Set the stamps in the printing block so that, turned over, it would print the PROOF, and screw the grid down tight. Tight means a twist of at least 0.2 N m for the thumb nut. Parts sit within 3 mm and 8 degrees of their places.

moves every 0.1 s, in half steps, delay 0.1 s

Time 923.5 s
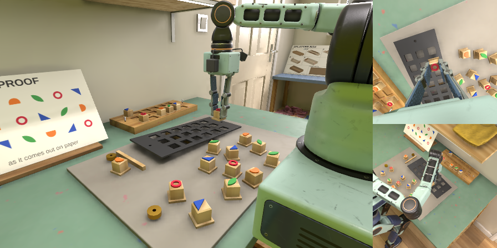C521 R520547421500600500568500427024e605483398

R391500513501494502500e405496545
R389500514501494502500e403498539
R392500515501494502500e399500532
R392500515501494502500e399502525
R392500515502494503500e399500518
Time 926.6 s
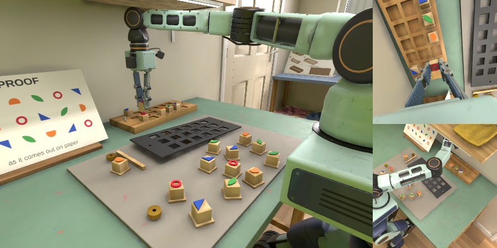C521 R462547450499600499577500436024e547485424

B499463501
B500462500
B500462500
B500463500
B499463500
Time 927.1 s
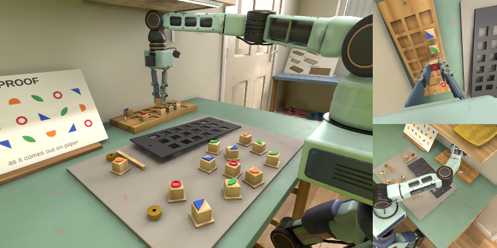C521 R476547464499600499577500437024e561485438

B499464500
B499466500
B500469500
B500471500
B500473500
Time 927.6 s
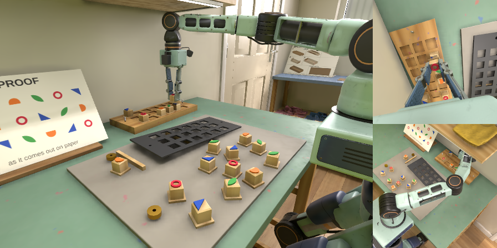C521 R489547477499600499577500437024e573485451

B500477501
B500481501
B500485500
B499489500
B499492500
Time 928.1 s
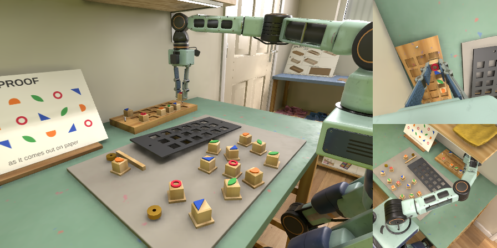C521 R496547484499600499577500437024e580485458

hold
hold
hold
hold
hold
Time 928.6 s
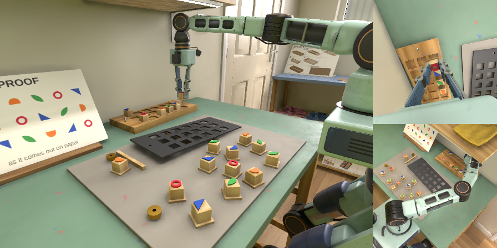C521 R496547485499600499577500437024e581485459

R502508503
R502516506500502500500
R502524506
R501526502
R500526500
R500522500
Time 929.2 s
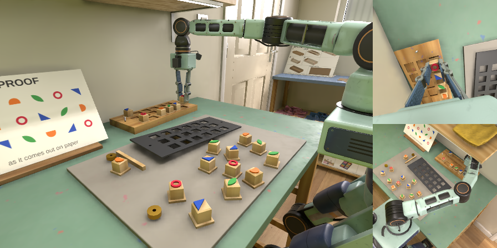C521 R497553486499600499577500436024e581487459

R500518500
R500512500
R499510498
R499510498
hold
